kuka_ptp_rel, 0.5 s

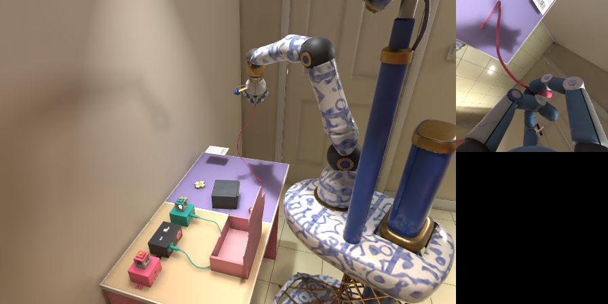R joints -26 17 -42 97 -7 50 44, 552 -149 389, 27 -35 -90, 54 -72 44, 14, tips 0 28 101, 8 0 129, -8 0 129. Torso joints 573. Base. Camera -244 846 892, 61 -61 -51, -73 -69 -4

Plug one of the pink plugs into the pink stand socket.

PTP_REL {A1 4.07, A2 -8.81, A3 6.45, A4 -6.42, A5 5.27, A6 5.45, A7 -30.38}
GRIP(11.2)
